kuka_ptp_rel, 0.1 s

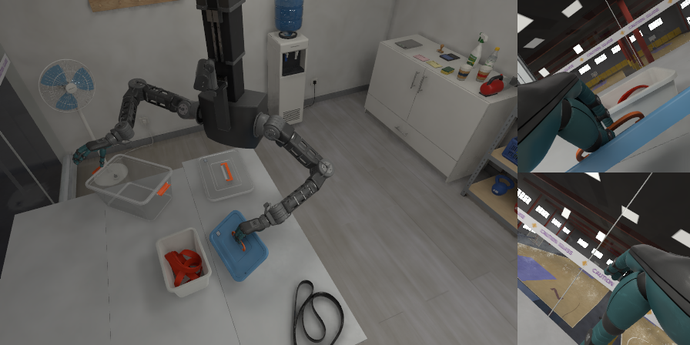R joints 34 102 -33 128 18 -56 88, 544 -493 1191, 60 -30 -74, 68 -30 67, 96, tips 15 -12 123, 21 106 124, 4 106 125, -13 107 122. L joints -2 57 -10 112 98 -31 -42, 518 250 934, 34 -41 -84, -64 56 -53, 2, tips 16 -36 124, 22 -54 125, 5 -52 125, -13 -51 121. Torso joints 360. Base. Camera 1238 679 2159, -66 -29 -70, -38 93 -3

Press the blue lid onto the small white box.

R: PTP_REL {A1 0.00, A2 0.05, A3 -0.06, A4 0.00, A5 -0.04, A6 0.05, A7 0.06}
L: PTP_REL {A1 0.47, A2 0.79, A3 1.55, A4 1.15, A5 1.58, A6 -0.44, A7 0.55}
L: GRIP(0.6)
